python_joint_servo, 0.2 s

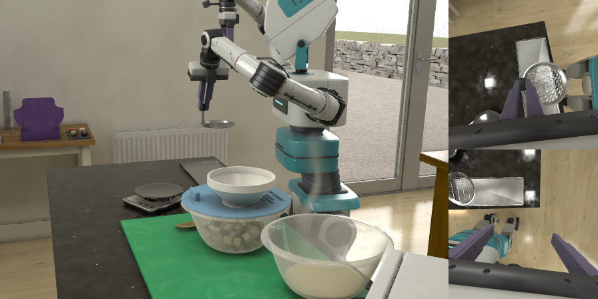R joints -7 143 51 89 149 -114 41, 300 -250 435, 0 0 -100, 0 -100 0, 128. L joints 115 35 -83 98 -60 82 -12, 426 33 282, 7 -43 -90, -99 -16 0, 11. Torso joints 388. Base. Camera 653 1884 590, -16 -96 -24, -99 16 1
right.servo_j([-0.116, 2.490, 0.882, 1.545, 2.597, -1.994, 0.716])
right.gripper.move(0.128)
left.servo_j([2.007, 0.607, -1.441, 1.718, -1.050, 1.437, -0.205])
left.gripper.move(0.011)
torso.move(0.388)
base.move(0.000, 0.000, 0.000)

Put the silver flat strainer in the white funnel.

left.servo_j([2.037, 0.584, -1.418, 1.661, -1.023, 1.483, -0.212])
left.gripper.move(0.000)
